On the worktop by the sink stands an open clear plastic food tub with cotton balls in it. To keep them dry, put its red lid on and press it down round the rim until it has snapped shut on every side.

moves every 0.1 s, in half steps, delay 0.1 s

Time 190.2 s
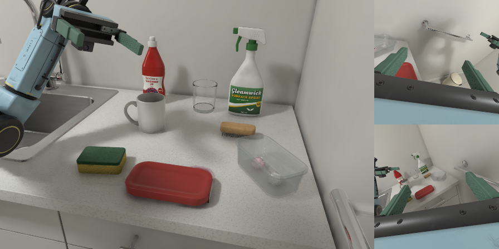C527 R476520257558507581580511442110e399560170 L466529378566520427432474431110e396575383

hold
L508508501505496504500e489496506
L521522502512492509500e470486516
L532534500516486515500e469484520
L539542500521482519500
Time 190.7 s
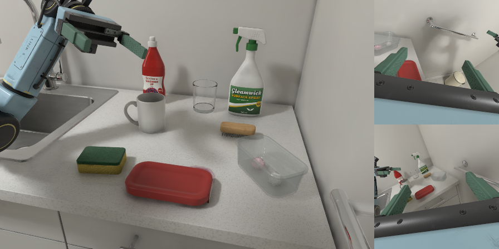C527 R476520257558507581580511442110e399560170 L469532378568526431436475427110e393573384

L543546499524480520500
L543548499524480520500
L540550501524480520500
L539554498524480520500
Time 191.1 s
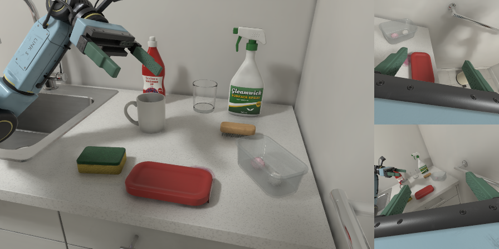C527 R476520257558507581580511442110e400560170 L479542378571547448451480415110e391571388

L536558495523480519500
L534564490524480520500
L530574484524482520500
L525584475523482519500e505506491
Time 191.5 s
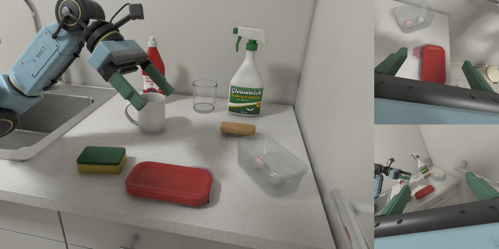C527 R476520257558507581580511442110e400560170 L486555376569565468467490406110e391568391

L514584469518484515500
L503576465513488511500
L497564469510492508500
L497550475507496505500
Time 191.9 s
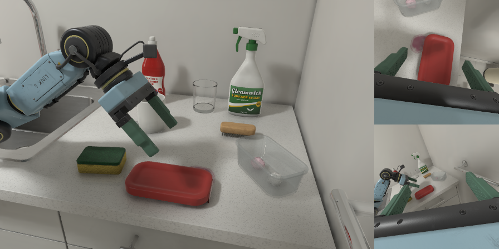C527 R476520257558507581580511442110e399560170 L489571370564575482477497403110e391571388

L498530484503498503500
L498512493
hold
hold
